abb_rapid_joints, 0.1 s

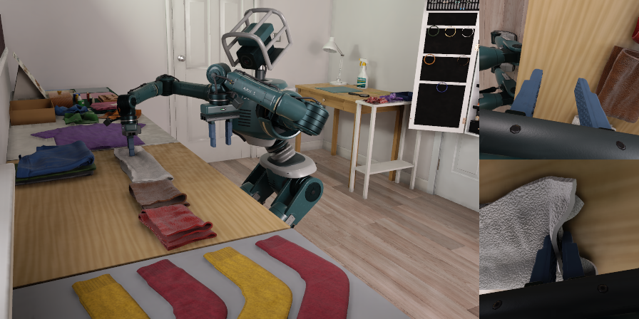R joints 100 48 -103 93 104 -76 48, 504 -216 818, 2 19 -98, -9 -98 -19, 9. L joints 116 70 -86 113 110 -113 -42, 359 327 980, -1 2 -100, 100 0 -1, 41. Torso joints 241. Base. Camera 928 1503 1337, -45 -84 -30, -88 47 1
T_ROB_R: MoveAbsJ [100.1,48.0,-103.2,92.7,103.6,-75.7,47.9], vmax, fine, tool0;
T_ROB_R: g_MoveTo 8.7;
T_ROB_L: MoveAbsJ [115.7,70.1,-86.4,113.3,109.8,-113.0,-42.5], vmax, fine, tool0;
T_ROB_L: g_MoveTo 41.0;
Set_torso [241.4];
Set_base [0.0,0.0,0.0];

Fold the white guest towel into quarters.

T_ROB_R: MoveAbsJ [99.8,47.9,-103.5,92.7,103.4,-75.5,48.0], vmax, fine, tool0;
T_ROB_R: g_MoveTo 4.3;
T_ROB_L: MoveAbsJ [115.7,70.0,-86.4,113.2,109.8,-113.0,-42.5], vmax, fine, tool0;
Set_base [0.0,-0.1,0.0];
